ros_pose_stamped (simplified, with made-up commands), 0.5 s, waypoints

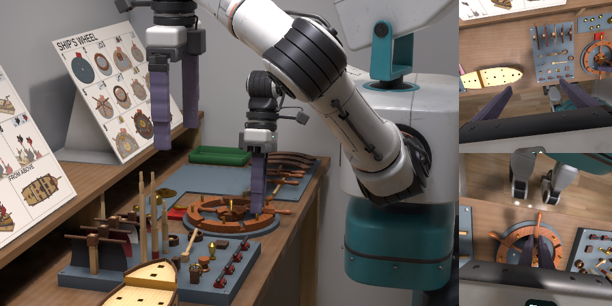R 338 -93 29, 0 25 -97, 0 97 25, 12. L 380 290 289, 0 0 -100, 0 -100 0, 128. Base. Camera 1 1392 584, 25 -93 -27, -97 -26 -1
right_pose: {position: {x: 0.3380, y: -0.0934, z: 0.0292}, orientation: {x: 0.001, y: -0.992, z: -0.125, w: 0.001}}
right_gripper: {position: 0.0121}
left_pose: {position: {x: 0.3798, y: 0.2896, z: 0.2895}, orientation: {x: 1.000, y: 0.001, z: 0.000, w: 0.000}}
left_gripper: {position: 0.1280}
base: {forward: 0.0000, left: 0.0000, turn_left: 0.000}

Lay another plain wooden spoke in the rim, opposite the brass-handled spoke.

right_pose: {position: {x: 0.3377, y: -0.0908, z: 0.0221}, orientation: {x: 0.001, y: -1.000, z: -0.021, w: -0.001}}
right_gripper: {position: 0.0000}
left_pose: {position: {x: 0.3801, y: 0.2898, z: 0.2893}, orientation: {x: 1.000, y: 0.001, z: 0.000, w: 0.001}}
